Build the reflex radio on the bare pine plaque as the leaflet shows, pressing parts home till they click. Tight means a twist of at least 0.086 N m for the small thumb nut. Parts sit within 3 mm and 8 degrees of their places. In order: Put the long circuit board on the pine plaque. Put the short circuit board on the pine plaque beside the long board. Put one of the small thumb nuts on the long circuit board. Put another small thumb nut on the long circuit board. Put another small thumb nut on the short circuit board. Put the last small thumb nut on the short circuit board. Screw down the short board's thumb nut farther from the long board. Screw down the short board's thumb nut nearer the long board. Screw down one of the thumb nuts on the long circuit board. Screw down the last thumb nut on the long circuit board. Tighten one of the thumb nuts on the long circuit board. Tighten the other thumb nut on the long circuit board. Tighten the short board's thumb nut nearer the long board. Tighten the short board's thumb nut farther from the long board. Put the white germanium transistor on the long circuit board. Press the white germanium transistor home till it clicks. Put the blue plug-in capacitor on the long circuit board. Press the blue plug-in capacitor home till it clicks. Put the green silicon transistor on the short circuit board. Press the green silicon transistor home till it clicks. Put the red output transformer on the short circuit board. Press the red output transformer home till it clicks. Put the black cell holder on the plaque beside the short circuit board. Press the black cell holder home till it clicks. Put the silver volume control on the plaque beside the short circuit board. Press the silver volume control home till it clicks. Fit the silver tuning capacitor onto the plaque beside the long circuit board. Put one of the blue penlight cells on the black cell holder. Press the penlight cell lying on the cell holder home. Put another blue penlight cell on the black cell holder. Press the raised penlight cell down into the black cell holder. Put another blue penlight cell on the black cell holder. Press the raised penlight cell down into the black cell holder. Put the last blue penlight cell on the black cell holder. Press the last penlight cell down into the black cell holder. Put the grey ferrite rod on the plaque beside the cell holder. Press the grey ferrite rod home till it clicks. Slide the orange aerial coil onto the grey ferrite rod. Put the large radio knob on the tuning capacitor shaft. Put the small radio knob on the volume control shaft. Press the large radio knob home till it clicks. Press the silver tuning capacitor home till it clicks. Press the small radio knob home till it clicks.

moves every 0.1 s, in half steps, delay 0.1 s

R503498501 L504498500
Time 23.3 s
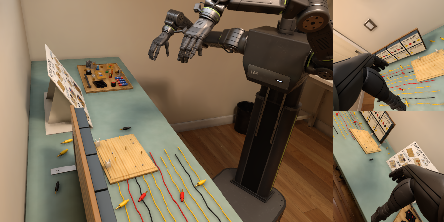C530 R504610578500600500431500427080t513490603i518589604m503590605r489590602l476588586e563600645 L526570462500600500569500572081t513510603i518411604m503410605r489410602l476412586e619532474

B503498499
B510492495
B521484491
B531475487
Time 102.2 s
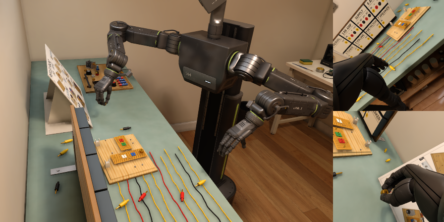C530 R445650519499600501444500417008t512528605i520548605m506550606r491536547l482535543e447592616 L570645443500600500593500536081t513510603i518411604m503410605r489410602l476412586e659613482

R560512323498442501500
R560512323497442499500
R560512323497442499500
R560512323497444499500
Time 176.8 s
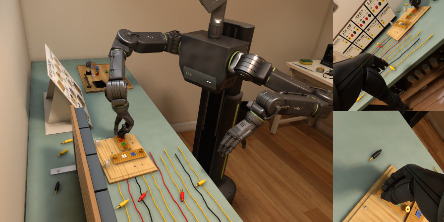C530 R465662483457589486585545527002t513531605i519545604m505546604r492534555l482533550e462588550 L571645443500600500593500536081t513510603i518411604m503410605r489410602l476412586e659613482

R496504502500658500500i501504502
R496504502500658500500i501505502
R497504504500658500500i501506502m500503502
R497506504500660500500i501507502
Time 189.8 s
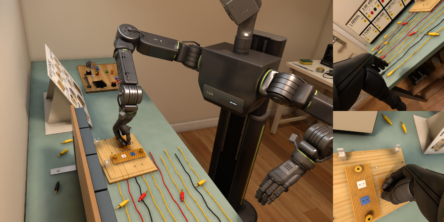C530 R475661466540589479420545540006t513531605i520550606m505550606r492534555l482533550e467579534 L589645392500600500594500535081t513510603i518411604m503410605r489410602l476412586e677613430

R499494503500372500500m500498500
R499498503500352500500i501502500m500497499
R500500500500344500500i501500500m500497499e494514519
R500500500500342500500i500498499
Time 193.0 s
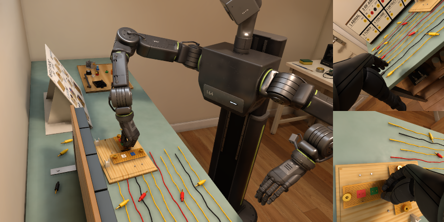C530 R473662467458589520580547462002t513531605i520545604m505546604r492534555l482533550e466582531 L589645392500600500594500535081t513510603i518411604m503410605r489410602l476412586e677613430

R498506505497662499500
R498506505499662498500i501507502e494508525
R498506505499662498500m501504502
R501506506499662498500i501507502e495510518
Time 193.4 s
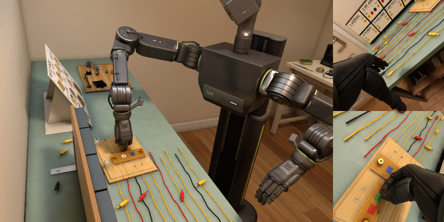C530 R474662468493589545513546412003t513531605i520546604m505547605r492534555l482533550e466582536 L588645392500600500594500535081t513510603i518411604m503410605r489410602l476412586e677613430

R501506506498664501500
R501508506498664501500i502507502
R500508504500662500500i502507503
R500508504500662500500
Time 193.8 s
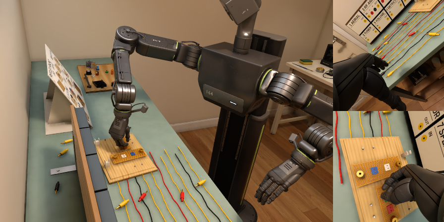C530 R475661468526589537449545427003t513531605i520547605m506547605r492534555l482533550e465582538 L588645392500600500594500535081t513510603i518411604m503410605r489410602l476412586e677613430

R502508504500662500500m500503502
R502508504500662500500i502509502e504496480
R502508504500662500500e506490472
R502506504500654500500i502510502e509484469
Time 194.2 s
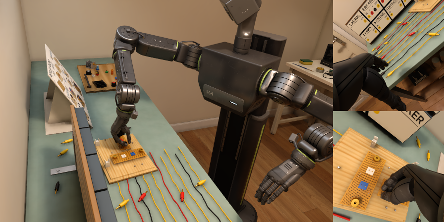C530 R475661467545589504411546491003t513531605i520546605m506547605r492534555l482533550e465582537 L588645392500600500594500535081t513510603i518411604m503410605r489410602l476412586e677613430

R502498504501614502500m500504502
R500490504501568502500
R498490505i502510502
Ri501508502
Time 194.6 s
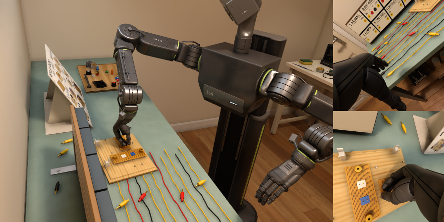C530 R476661466540589479421545542006t513531605i520550606m505550607r492534555l482533550e467579533 L589645392500600500594500535081t513510603i518411604m503410605r489410602l476412586e677613430

Ri501505501m500498499
Ri500502500m500497498
R501498502i500501500
Ri500499500
R501498502500492500500i500498500
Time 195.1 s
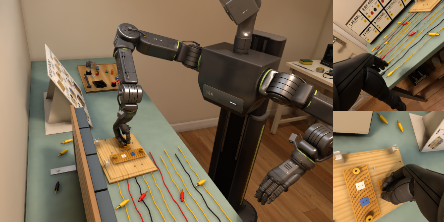C530 R475660466539589478422545544007t513531605i521554607m506548606r492534555l482533550e467579534 L588645392500600500594500535081t513510603i518411604m503410605r489410602l476412586e677613430

R500498500499452498500i499495499
R499500498499406498500i499495499
R497500499499370498500i499496499e495506518
R497500499500352500500
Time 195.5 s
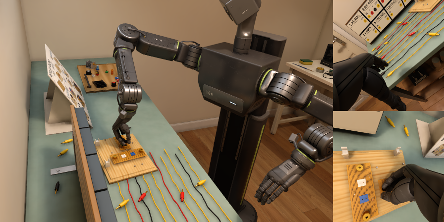C530 R475660466543589486415545528005t513531605i520550606m506548605r492534555l482533550e466579534 L588645392500600500594500535081t513510603i518411604m503410605r489410602l476412586e677613430

R500498500498344501500
R500498500498342501500e495512513
R500500500498340501500
R501500502498340501500
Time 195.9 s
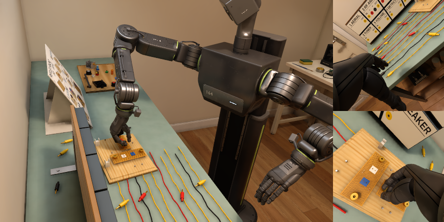C530 R475660467540589522422546457004t513531605i520548606m506548605r492534555l482533550e466581537 L588645392500600500594500535081t513510603i518411604m503410605r489410602l476412586e677613430

R501500502498340501500e496522500
R501498502500342500500
R501500502500342500500
R501500502500340500500e498522487
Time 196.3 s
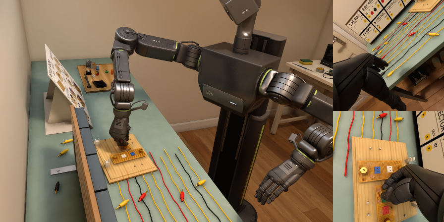C530 R474660467505589545491546412004t513531605i520548606m506548605r492534555l482533550e465585538 L588645392500600500594500535081t513510603i518411604m503410605r489410602l476412586e677613430

R503500501497340499500
R503500501497340499500e500518482
R503498501499340498500
R502498504500340500500
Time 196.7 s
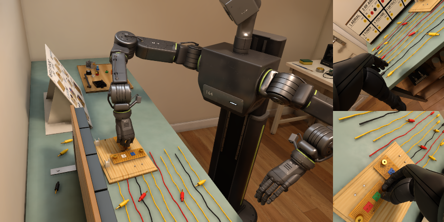C530 R473660467469589533561545435004t513531605i520548606m506548605r492534555l482533550e465588536 L588645392500600500594500535081t513510603i518411604m503410605r489410602l476412586e677613430

R502500504500340500500e503504479
R502500504500340500500e506488472
R501500502500340500500e509470473
R502500504500340500500e512460474
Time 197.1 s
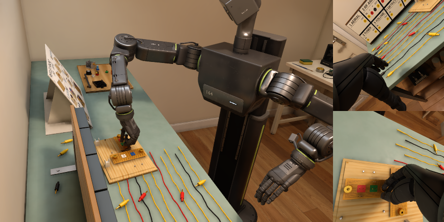C530 R473660466455589497589546505004t513531605i520548606m506548605r492534555l482533550e465587532 L588645392500600500594500535081t513510603i518411604m503410605r489410602l476412586e677613430

R500500504500340500500e511462481
R500504504500348500500
R499510503500390500500
R498514501500444500500
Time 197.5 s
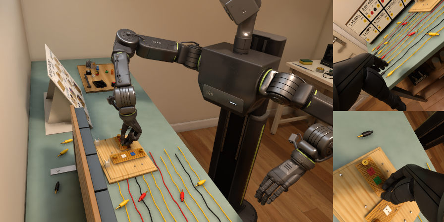C530 R473660465468589467561546564004t513531605i520548606m506548605r492534555l482533550e467583530 L588645392500600500594500535081t513510603i518411604m503410605r489410602l476412586e677613430

R500514500500522500500e502502490
R499510498500586500500e502502490
R498508496500630500500e500504496
R496506497500650500500
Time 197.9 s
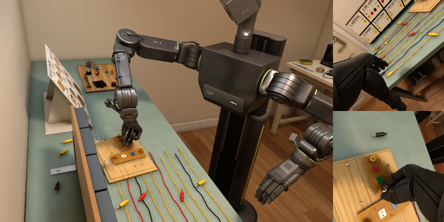C530 R474662465471589464555546570002t513531605i519545605m505547605r492534555l482533550e467583529 L589645393500600500594500535081t513510603i518411604m503410605r489410602l476412586e677613430

R497506499499658498500i501504501
R496506500499662498500e497500513
R496506502499662498500i501505502m500502502
R496504502500662500500i502506502m500503502
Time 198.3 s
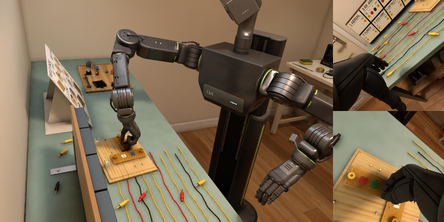C530 R473662466454589501589546498001t513531605i519545604m505546604r492534555l482533550e466583531 L589645392500600500594500535081t513510603i518411604m503410605r489410602l476412586e677613430

R497504504500662500500i502506502
R497506504499662498500i502507502m500504502e494504525
R498506505497662499500i502508502
R498506505497662499500e494506525
